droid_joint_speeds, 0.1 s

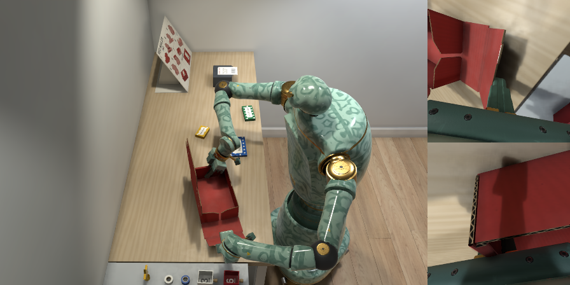R joints 98 34 -104 119 74 -94 122, 530 -118 23, 51 -1 -86, 2 100 0, 9. L joints 90 59 -86 90 135 -80 44, 543 268 40, -1 -52 -85, 2 85 -52, 0. Torso joints 209. Base. Camera 745 1021 1389, -15 -69 -71, -97 23 -2

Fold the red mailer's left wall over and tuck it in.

[0.00, 0.00, 0.00, 0.00, 0.00, 0.00, 0.00, 0.93, -0.30, -0.01, 0.21, -0.09, 0.43, 0.25, -0.43, 1.00, 0.000, 0.000, 0.000, 0.00]
